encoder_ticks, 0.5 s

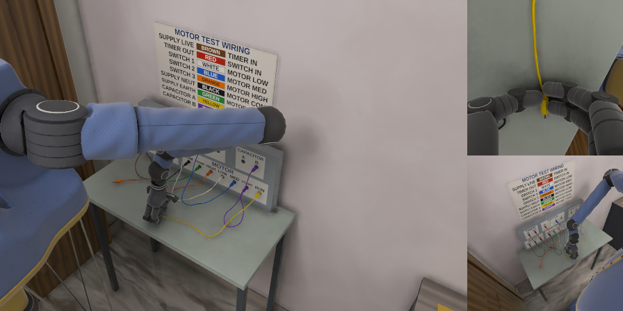R joints 76 41 -122 121 -51 -27 -19, 482 -163 3, 0 11 -99, -100 -1 0, 1, tips 0 -14 158, 15 5 159, -15 14 160. Torso joints 905. Camera -417 -861 1178, 73 30 -61, 40 -91 3
2918,2511,655,3423,1464,1737,1830,1,0,-14,158,15,5,159,-15,14,160,905

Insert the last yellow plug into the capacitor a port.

2942,2520,666,3453,1435,1748,1857,0,0,-4,152,15,-3,155,-15,4,155,905
